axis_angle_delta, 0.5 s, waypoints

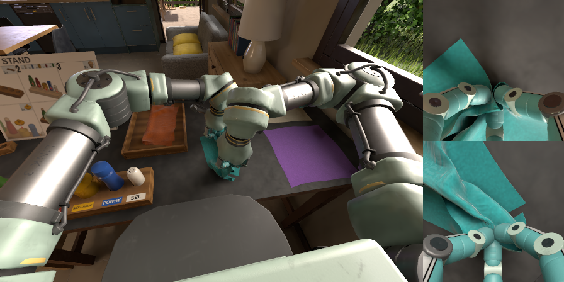R 360 -115 64, 18 2 -98, -98 7 -17, 0, tips 0 -7 145, 10 3 146, -6 3 144. L 540 -106 17, 24 2 -97, 97 -1 24, 6, tips 0 10 145, 9 -6 145, -10 -5 144. Base. Head -10 48. Camera 103 -15 471, 65 -12 -75, -17 -98 0

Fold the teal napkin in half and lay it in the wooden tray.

right position: 0.0 0.0 0.0; gripper: 0.0; thumb: 0.0 0.6 -0.3; index: -1.1 -0.4 -0.6; middle: 0.7 -0.3 -0.4
left position: 0.3 0.0 1.7; gripper: 0.0; thumb: 0.0 -0.7 -0.4; index: -0.9 0.7 -0.5; middle: 0.9 0.3 -0.5
base: 0.0 0.0 0.0
head: -0.1 0.0
